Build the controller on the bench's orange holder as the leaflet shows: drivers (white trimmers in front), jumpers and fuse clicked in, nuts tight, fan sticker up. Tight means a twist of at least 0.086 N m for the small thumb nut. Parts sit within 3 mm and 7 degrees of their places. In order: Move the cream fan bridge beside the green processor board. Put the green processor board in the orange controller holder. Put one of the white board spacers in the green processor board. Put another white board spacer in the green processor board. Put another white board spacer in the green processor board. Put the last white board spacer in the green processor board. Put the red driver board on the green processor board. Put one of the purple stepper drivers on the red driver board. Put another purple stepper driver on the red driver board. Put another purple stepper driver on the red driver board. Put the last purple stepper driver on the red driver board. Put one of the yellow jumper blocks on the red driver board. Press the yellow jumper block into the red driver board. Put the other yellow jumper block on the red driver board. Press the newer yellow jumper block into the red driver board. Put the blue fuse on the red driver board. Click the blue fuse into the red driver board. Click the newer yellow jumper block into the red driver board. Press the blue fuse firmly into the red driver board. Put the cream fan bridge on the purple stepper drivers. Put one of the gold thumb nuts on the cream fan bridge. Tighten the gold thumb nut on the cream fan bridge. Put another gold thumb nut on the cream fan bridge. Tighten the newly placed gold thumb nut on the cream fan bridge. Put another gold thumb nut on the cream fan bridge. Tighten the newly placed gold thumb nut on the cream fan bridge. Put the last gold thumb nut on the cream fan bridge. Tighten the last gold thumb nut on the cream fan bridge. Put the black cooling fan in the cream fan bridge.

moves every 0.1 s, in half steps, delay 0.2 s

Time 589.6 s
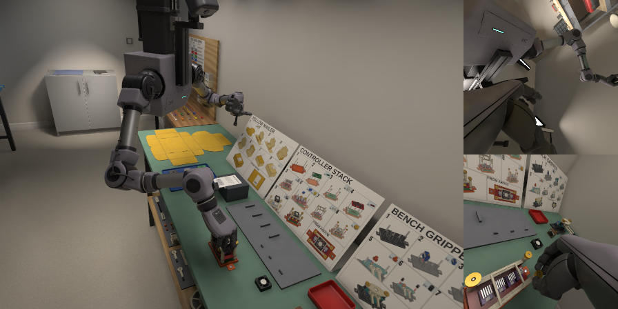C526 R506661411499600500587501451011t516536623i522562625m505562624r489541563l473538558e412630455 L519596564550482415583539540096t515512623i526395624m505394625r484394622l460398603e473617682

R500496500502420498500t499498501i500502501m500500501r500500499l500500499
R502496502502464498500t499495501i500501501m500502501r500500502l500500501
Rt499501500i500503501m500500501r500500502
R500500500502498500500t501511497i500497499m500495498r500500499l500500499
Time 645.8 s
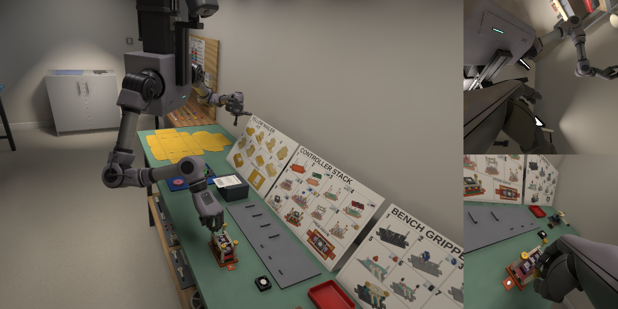C526 R496661431500600499576499435010t512533622i522564626m505552619r488542556l472540551e404640471 L519596564550482415583539540096t515512623i526395624m505394625r484394622l460398603e473617682

R503500506502406500500m500508504
R498502502502406500500t503499502i500496500m500507504r500498510l501498509
R498500498502406500500t503501502i499494500
R502498498502424498500m500503502
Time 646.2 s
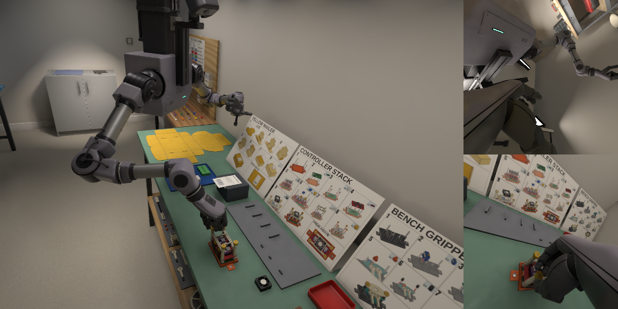C526 R496661432499600499600501500014t512533622i522563626m505559623r488542556l472539551e392618448 L519596564550482415583539540096t515512623i526395624m505394625r484394622l460398603e473618682

R502496500502460498500t501504501i499494500
R498500500502488500500t500501500i500498499m500498499
R498500500t501507498i500496498m500495498r500500499l500500499
R500500500t501511496i499493497m500494497r500500497l500500497
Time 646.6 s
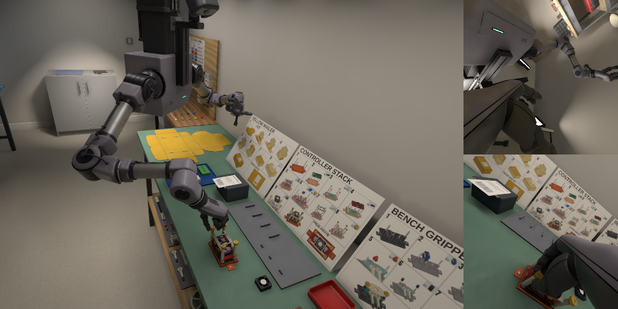C526 R496661432501600499591500542013t515533625i521558626m505563626r489540566l473537560e397612441 L519596564550482415583539540096t515512623i526395624m505394625r484394622l460398603e473618682

R500500500500514500500t502516494i499490496m500492497
R500500500500544500500t502520492i499488495m500492496r500500497
R502500500500566500500t502521492i499487495m500492497r500500497l500500498
R502498500500574500500t503519493l500500498
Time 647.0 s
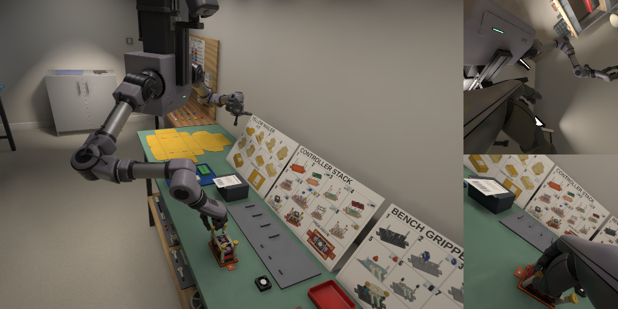C526 R496661432500600500594500535007t515536624i521558625m505559624r489540563l473537557e396611441 L519596564550482415583539540096t515512623i526395624m505394625r484394622l460398603e473618682

R502498500500572498500t505521491i499487495m500492496r500500497l500500498
R502498498500574498500t506520492i499489496r500501497l500500498
R502498498500576500500t507519493i499491497m500492497l500501498
R503498496498576500500t509522492i499490496m500490496r500501497l500501498
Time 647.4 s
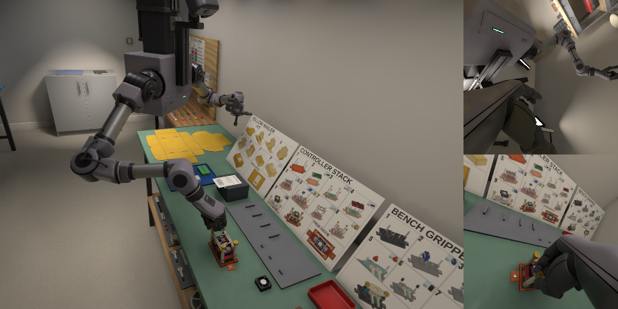C526 R496661432501600500598499482006t511536623i521555625m505559624r489540560l473537555e391617448 L519596564550482415583539540096t515512623i526395624m505394625r484394622l460398603e473618682

R501498494498576502500t507524490i499490496m500487494r500501498l500501498
R499498492498576502500t505525489m500486493
R497500492498562502500t500521490m500482491r500501499l500501499
R495500493498532502500t500523489i499494497m500485493r500501499l500501499
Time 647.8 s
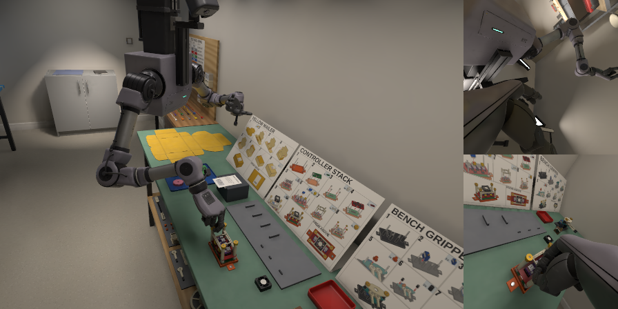C526 R497661433501600501573500432000t519542622i521548622m505561625r488542557l473539552e401637466 L519596564550482415583539540096t515512623i526395624m505394625r484394622l460398603e473618682

Rl500501499
R493502493499500504500i499493497l500501499
Ri499492497m500484493
hold
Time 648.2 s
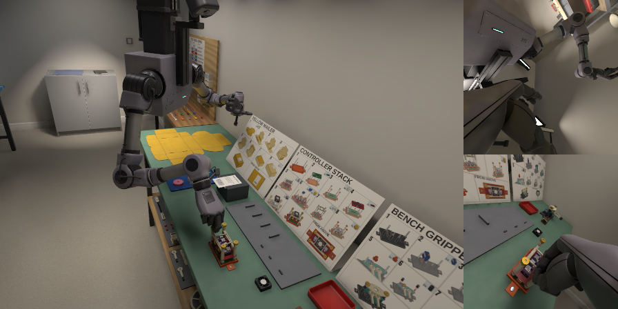C526 R498661433502600500557499418000t518540623i521549622m505561625r488543556l472540551e410644477 L519596564550482415583539540096t515512623i526395624m505394625r484394622l460398603e473618682

Rt500514495i500495498m500491497
Rt500502499i500500499m500499499
Rt500500499m500501500
Rt500500499i500502500
Rm500501500
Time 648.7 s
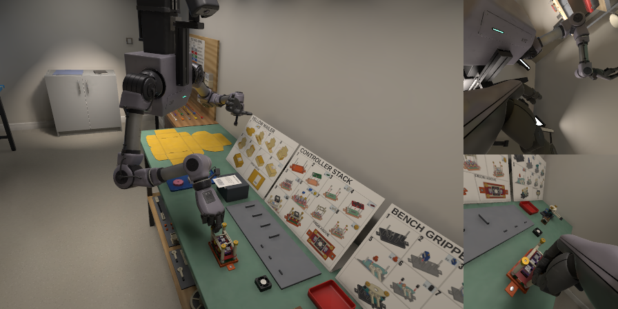C526 R498661433501600500557499418002t517538624i521549622m505562625r488543556l472540551e411644477 L519596564550482415583539540096t515512623i526395624m505394625r484394622l460398603e473618682

Rt501500500i500503501
Rt501498500i501507501m500504499
Rt499493500i501516502m500507499r500498504l500498504
Rt498493501i502520504m500506500r500499505l501497505
Ri502523505m500502501r500499505l501498507
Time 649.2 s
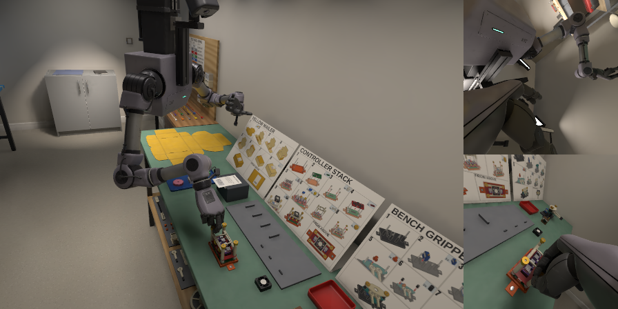C526 R497661433501600500557500418007t518535623i521549621m505565625r488543556l472540551e411644477 L519596564550482415583539540096t515512623i526395624m505394625r484394622l460398603e473618682

R498500496i501510502m500498501r500499506
Rt499499500i500499500m500497500r500499505l500500503
Ri499494500m500497500r500499504l500500502
hold
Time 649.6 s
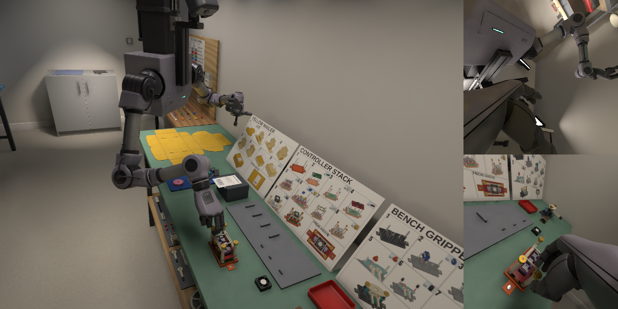C526 R496661432500600500557500418026t515529624i523571626m505568626r489541563l473537558e410644477 L519596564550482415583539540096t515512623i526395624m505394625r484394622l460398603e473618682

hold
R500490500t500496500i500503499m500503499
R500480500t500492500i501507499m500507499
R502468498t500489500i501510500m500510500
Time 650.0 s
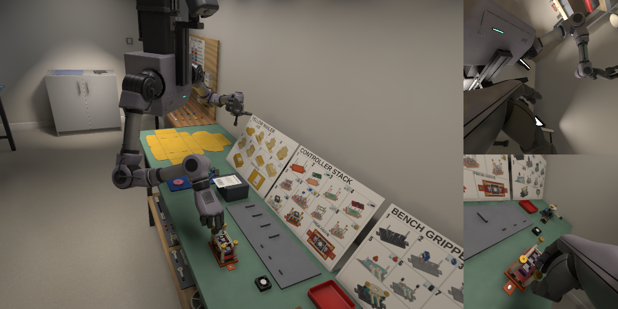C526 R497661432500600500558500418022t515529624i522566626m505566626r489540566l473537559e410644477 L519596564550482415583539540096t515512623i526395624m505394625r484394622l460398603e473618682

R503462496t500490500i501510500m500510500
R514472486500502500500
R527486475500504500500m500503500
R545494458500506500500
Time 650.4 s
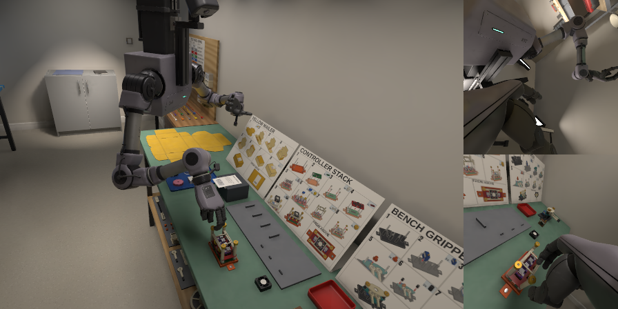C526 R497654431500600500557499418044t515517624i523577625m505577625r489540566l473537559e412642473 L519596564550482415583539540096t515512623i526395624m505394625r484394622l460398603e473618682

R559498442500508500500
R566500433498508498500
R572500429498508498500
R574500426498508498500
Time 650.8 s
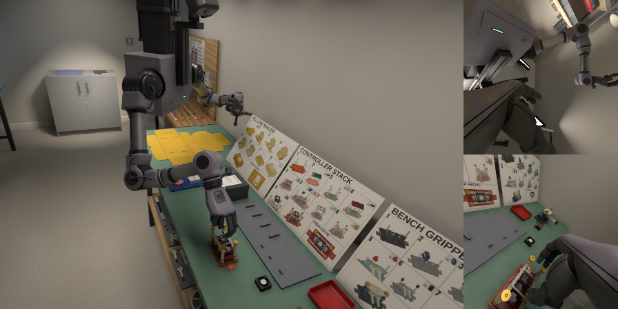C526 R508653421500600500553500415048t515516624i523578625m505579625r489540566l473537559e424641471 L519596564550482415583539540096t515512623i526395624m505394625r484394622l460398603e473618682

R576498426498510498500
R574502430496510500500
R570506433496508500500
R559520442498506498500
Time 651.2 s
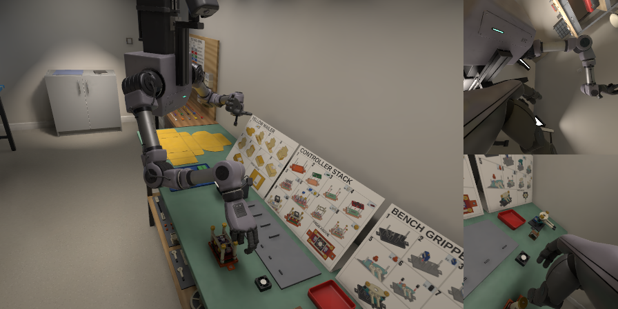C526 R523653405501600500548499412048t515516624i523578625m505578625r489540566l473537559e443635468 L519596564550482415583539540096t515512623i526395624m505394625r484394622l460398603e472618682

R545534454498506498500
R525552473
R515562488
R506564497
